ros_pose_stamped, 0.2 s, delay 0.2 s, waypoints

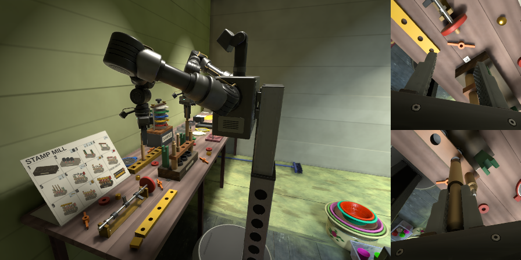R 364 -70 329, 1 0 -100, 88 -48 1, 15. L 424 299 284, 0 0 -100, 66 -75 0, 50. Base. Camera -98 996 591, 34 -89 -29, -93 -36 1
right_pose: {position: {x: 0.3640, y: -0.0697, z: 0.3286}, orientation: {x: 0.860, y: 0.511, z: 0.004, w: 0.003}}
right_gripper: {position: 0.0154}
left_pose: {position: {x: 0.4244, y: 0.2989, z: 0.2840}, orientation: {x: 0.937, y: 0.350, z: -0.002, w: 0.001}}
left_gripper: {position: 0.0504}
base: {forward: 0.0000, left: 0.0000, turn_left: 0.000}

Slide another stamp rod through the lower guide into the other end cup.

right_pose: {position: {x: 0.3616, y: -0.0709, z: 0.3206}, orientation: {x: 0.860, y: 0.510, z: 0.001, w: 0.003}}
right_gripper: {position: 0.0002}
left_pose: {position: {x: 0.4255, y: 0.3002, z: 0.2774}, orientation: {x: 0.938, y: 0.347, z: -0.002, w: 0.003}}
